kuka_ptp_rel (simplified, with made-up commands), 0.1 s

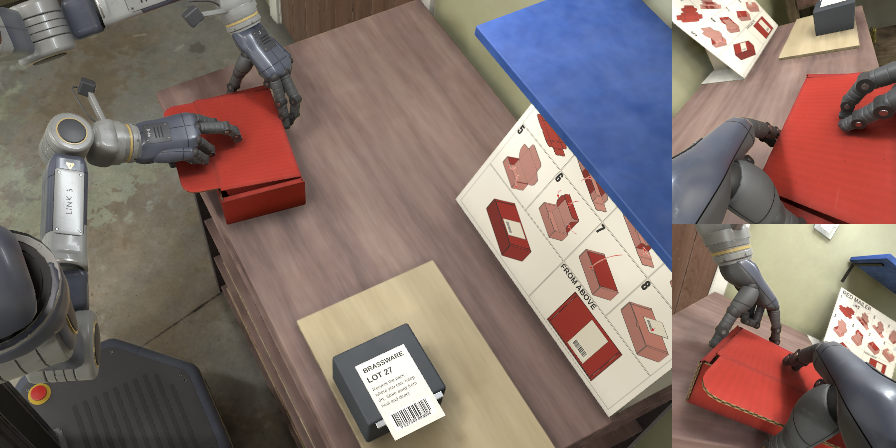R joints -86 25 17 73 -68 -79 88, 381 187 827, 46 9 -89, 88 -23 43, 96, tips 15 -13 123, 23 104 125, 6 107 125, -10 40 66, -21 39 60. L joints 51 50 -61 64 82 -85 -51, 502 235 816, -26 -17 -95, -53 85 -1, 96, tips 15 13 123, 23 -108 123, 7 -106 125, -10 -40 66, -21 -39 59. Torso joints 559. Base. Camera 210 -648 1878, 24 48 -84, 90 -45 0

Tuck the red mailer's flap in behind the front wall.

R: PTP_REL {A1 0.03, A2 -0.04, A3 0.00, A4 -0.03, A5 0.01, A6 0.05, A7 0.04}
R: SET_ring({ring_x 0.1, ring_y -1.0, ring_z -0.8})
